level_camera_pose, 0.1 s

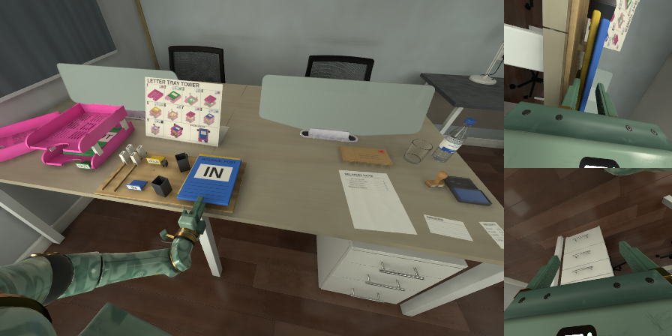R 345 679 -88, 14 91 39, -94 1 33, 110. L -186 611 449, 17 1 98, 0 -100 1, 30. Base. Head 20 44. Camera 1404, 0 69 72, 100 0 0
R586670228514591539406501533110 L453653362517501598500400501030 B500500500 E500500

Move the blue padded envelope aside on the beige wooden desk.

L454653364517501598501400501030 E500501
